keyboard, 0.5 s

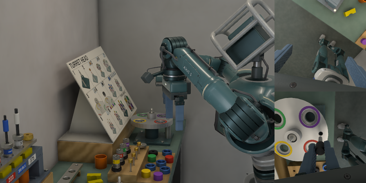R 132 503 1936, -1 100 0, 100 1 0, 17. L 102 377 1234, 0 100 0, -16 0 99, 110. Base. Camera 1670, 0 23 97, 100 1 0

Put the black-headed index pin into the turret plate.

R> d1 f40 w1 x8
